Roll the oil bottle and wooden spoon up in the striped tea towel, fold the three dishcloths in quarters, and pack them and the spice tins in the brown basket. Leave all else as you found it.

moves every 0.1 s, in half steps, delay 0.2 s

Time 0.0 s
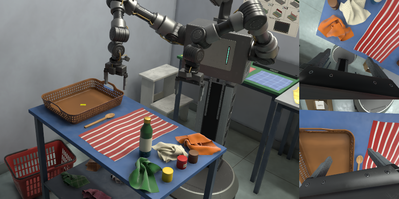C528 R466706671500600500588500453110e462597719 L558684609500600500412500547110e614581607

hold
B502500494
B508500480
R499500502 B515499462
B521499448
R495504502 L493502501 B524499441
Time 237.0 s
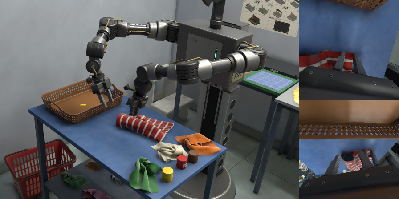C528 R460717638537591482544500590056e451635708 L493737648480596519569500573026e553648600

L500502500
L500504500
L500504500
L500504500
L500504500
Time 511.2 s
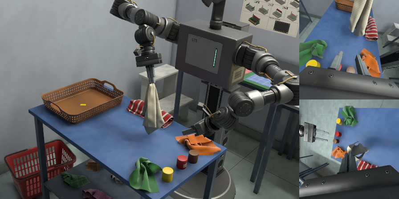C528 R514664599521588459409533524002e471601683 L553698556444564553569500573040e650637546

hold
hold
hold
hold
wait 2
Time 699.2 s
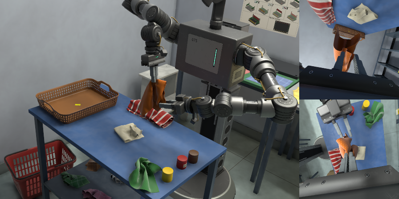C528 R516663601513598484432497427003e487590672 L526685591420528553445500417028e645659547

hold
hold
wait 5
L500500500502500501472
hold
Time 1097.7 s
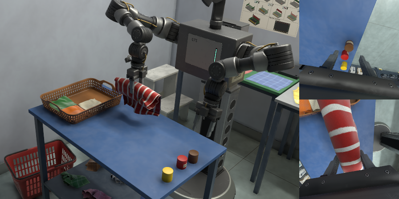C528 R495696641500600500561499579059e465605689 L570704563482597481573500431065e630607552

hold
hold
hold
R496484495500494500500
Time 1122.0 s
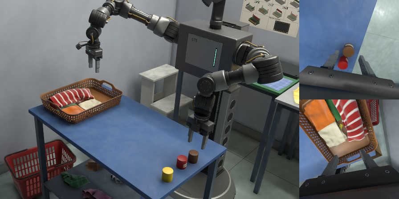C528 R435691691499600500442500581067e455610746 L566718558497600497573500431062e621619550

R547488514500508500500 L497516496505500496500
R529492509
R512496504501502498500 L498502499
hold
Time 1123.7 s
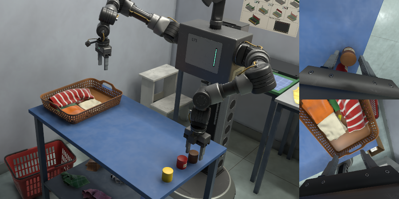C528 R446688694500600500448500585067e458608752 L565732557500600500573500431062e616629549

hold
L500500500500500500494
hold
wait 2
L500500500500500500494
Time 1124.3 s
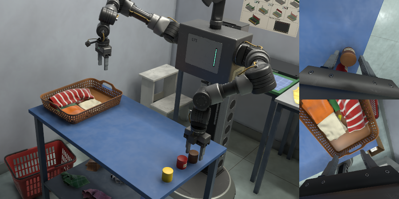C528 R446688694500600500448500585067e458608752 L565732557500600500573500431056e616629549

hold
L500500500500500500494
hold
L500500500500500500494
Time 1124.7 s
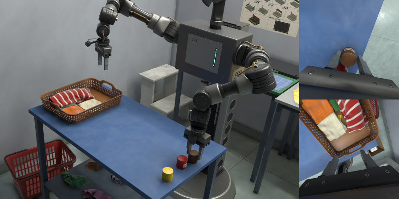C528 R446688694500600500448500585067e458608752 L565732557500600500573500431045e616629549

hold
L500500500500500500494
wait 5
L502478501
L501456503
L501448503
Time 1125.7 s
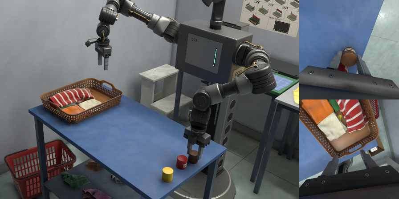C528 R446688694500600500448500585067e458608752 L565732557500600500573500431044e616629549

L503448504
L501448507e508460506
L499450511
L500450513
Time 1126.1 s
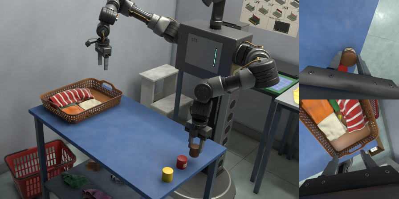C528 R446688694500600500448500585067e458608752 L565722557500600500573500431044e618622549

L500448513
L500450513
L500454513
L500472509
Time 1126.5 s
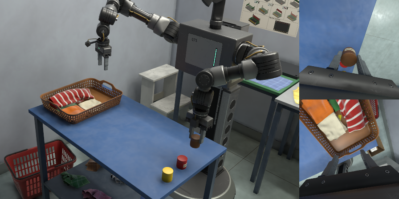C528 R446688694500600500448500585067e458608752 L565711560500600500573500431044e620615551

hold
L500498500
hold
L500500500
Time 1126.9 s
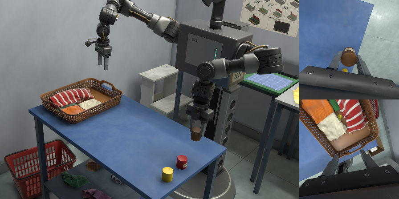C528 R446688694500600500448500585067e458608752 L565704562500600500573500431044e621611552

hold
B500500498
B500500491
B500500481
L497498501 B500500470
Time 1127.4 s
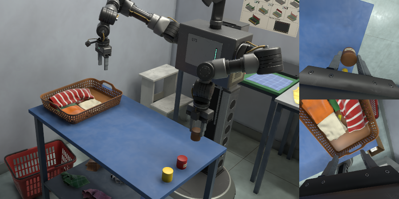C528 R446688694500600500448500585067e458608752 L565704562500600500573500431044e620611552

R500500504 L496498503 B500500460
B500500452
R500500504 B500500444
B500500438
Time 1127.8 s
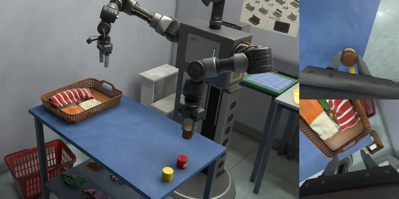C528 R446688707500600500455499589067e463608764 L554704565500600500567500426044e608611551

B500500431
L499498502 B500500426
B500500422
B500500421
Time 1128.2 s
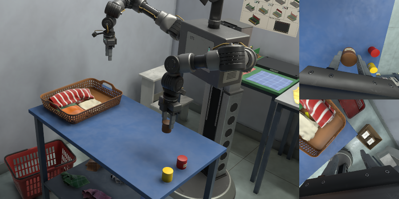C528 R451688736500600500472500596067e478608789 L530704576500600500552500415044e581611553

R502500501 B501500419
B501500419
L500500500 B500500421
B500500424
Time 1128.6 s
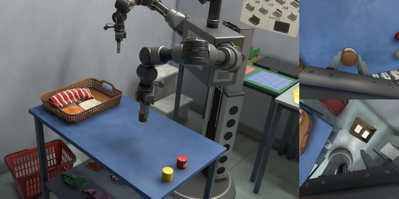C528 R464688771500600500496500600067e503608817 L503704597500600500530500405044e547611562

B500500428
R501498498 B500500434
B500500441
B500500448
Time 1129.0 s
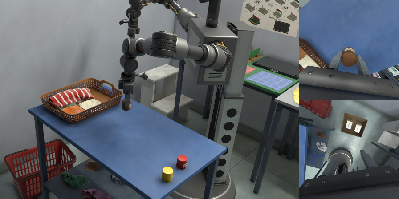C528 R485688801500600500519500598067e533608836 L483704623500600500507500400044e518611579

L501500498 B500500456
R499500497 B501500465
L502500496 B501500475
B500500485
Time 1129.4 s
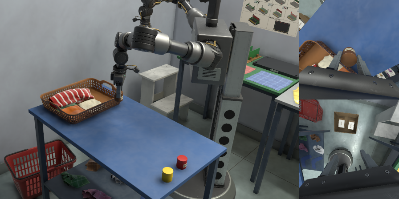C528 R504688819500600500534500594067e557608846 L473704644500600500491500400044e500611594

R497498496 L500500496
hold
hold
hold
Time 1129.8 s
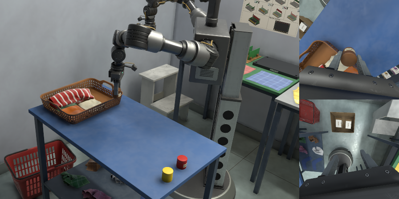C528 R510688824500600500539500592067e564608848 L470704650500600500486500401044e494611599

hold
hold
hold
L488498523500486500500
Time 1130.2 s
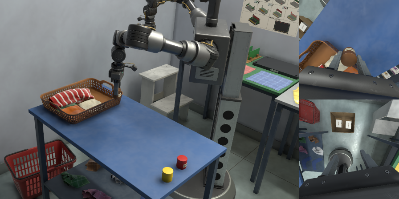C528 R509688823500600500539500592067e564608848 L470704650500600500486500401044e495611599

L474498548500474500500
L469498558500468500500
L469496558500468500500
L470496556500468500500
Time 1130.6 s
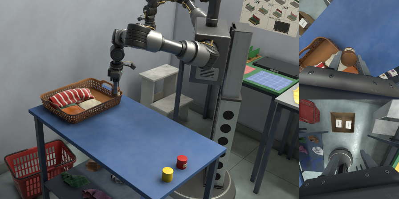C528 R509688823500600500539500592067e564608848 L468704654500600500496500400044e492611604

L469498554499468502500
L469498554499468502500
L470496556502468501500
L470496556502468501500
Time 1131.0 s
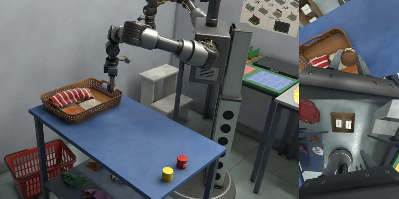C528 R509688823500600500539500592067e564608848 L461704667500600500520500402044e488613617

L471498555500470500500
L468504555500470500500
L463508555500472500500
L463510555499472502500
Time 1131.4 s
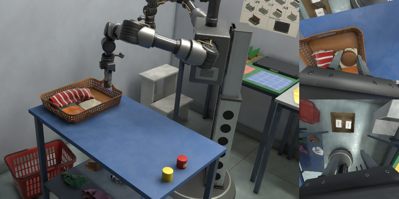C528 R509688823500600500539500592067e564608848 L454703679501600500543500410044e486615630

L463512555499472502500
L463512555501472503500
L464512554502474501500
L473520538500482500500
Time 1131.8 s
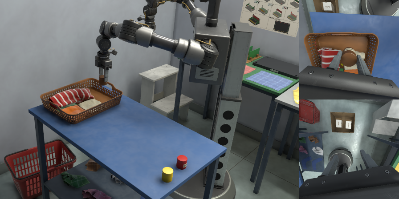C528 R509688823500600500539500592067e564608848 L446705691501600500561499421044e485620646

L484530521499490502500
L489534512499492502500
L489532508502494501500
L493520505
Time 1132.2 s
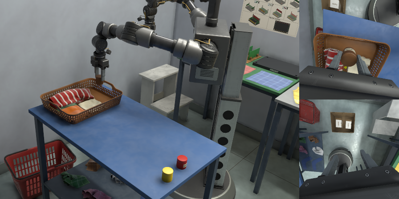C528 R509688823500600500539500592067e564608848 L441710700500600500572500431044e487627661

hold
hold
hold
hold
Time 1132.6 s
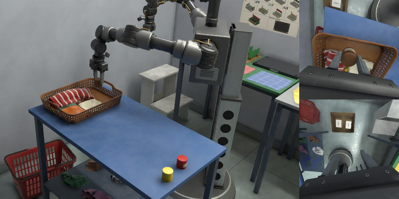C528 R509688823500600500539500592067e564608848 L439715701500600501574500433044e487631664

hold
L497510501
L496522500497498501500
L496526500
L495526502
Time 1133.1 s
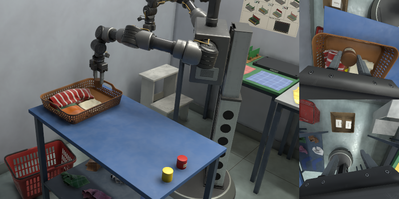C528 R509688823500600500539500592067e564608848 L439716701500600500574500433044e487631664

L497530501
L498532499
L498534499
L500532500
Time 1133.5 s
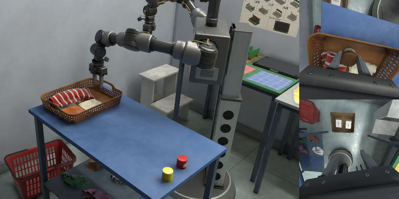C528 R509688823500600500539500592067e564608848 L438722701500600499574500433044e488636667

L502520501
hold
hold
hold
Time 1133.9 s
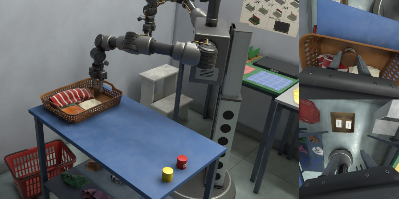C528 R509688823500600500539500592067e564608848 L438728701500600499574500433044e488641668

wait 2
L498502499
L498506499
L500510500
L502510501
L502508501
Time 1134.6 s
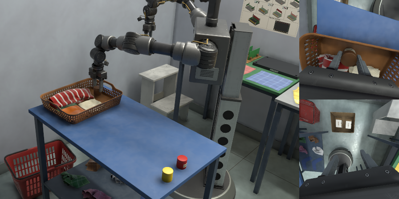C528 R509688823500600500539500592067e564608848 L438728701500600499574500433044e488641668

L500508500501502498500
L500508500
L500508500
L500500500
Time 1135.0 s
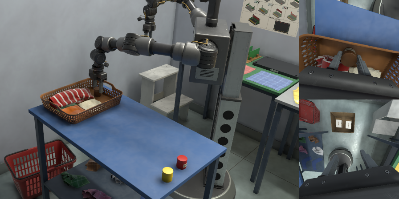C528 R509688823500600500539500592067e564608848 L438730701500600500574499433044e488643669

hold
hold
hold
hold
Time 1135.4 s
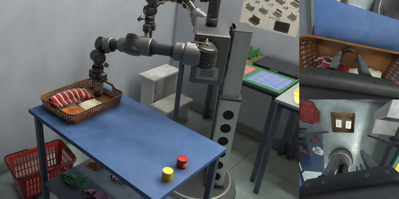C528 R509688823500600500539500592067e564608848 L438731701501600500574499432044e488643669

hold
L499500497500500500510
L499500497500500500509
hold
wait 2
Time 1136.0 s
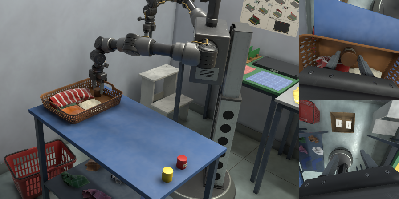C528 R509688823500600500539500592067e564608848 L438731701501600500574499432054e488643669

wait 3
L500488500
L502476501
L502470501502498501500
L503472499
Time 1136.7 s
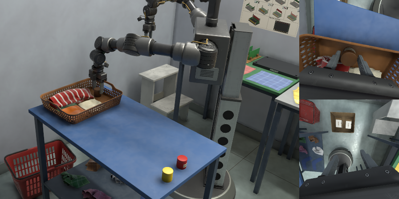C528 R509688823500600500539500592067e564608848 L438730701501600500574499432053e488643669

L501472498500500500500
L500472500
L503474499
L503472495
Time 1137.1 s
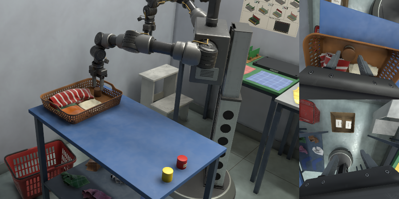C528 R509688823500600500539500592067e564608848 L438724701500600500574500433053e487638667

L502472492
L504474493
L504472493
L503474495
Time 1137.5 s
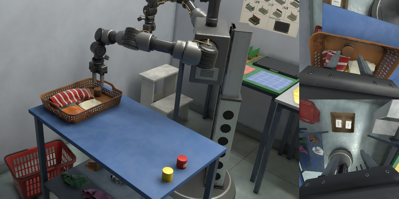C528 R509688823500600500539500592067e564608848 L438718700500600500574500433053e487634665

L504484497
hold
hold
L498500499
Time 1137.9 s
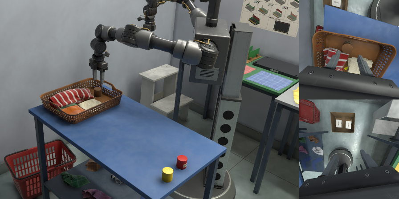C528 R509688823500600500539500592067e564608848 L439713699500600500574500433053e487630662

hold
hold
L522496468500500500509e488476434
L543492437e482458381
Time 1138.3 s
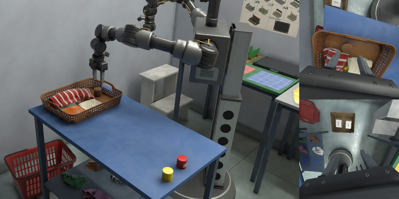C528 R509688823500600500539500592067e564608848 L439713699500600500574500433053e487630662

L552486421
L553486422
L552486424500500500500e505466398
L551490425e511466408
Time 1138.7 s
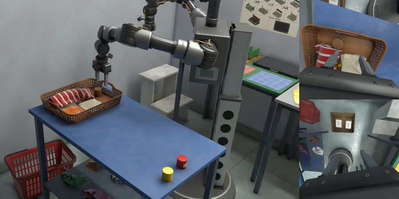C528 R509688823500600500539500592067e564608848 L446712689500600500574500433062e484624644

L545498420e513480407
L538508412500502500500
L534512407
L533512409501502498500
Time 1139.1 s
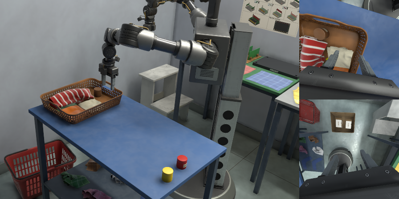C528 R509688824500600500539500592067e564608848 L457710672499600500574501433062e486618623

L532510411
L533512413
L532514415498502499500e532504424
L531518417e534506428
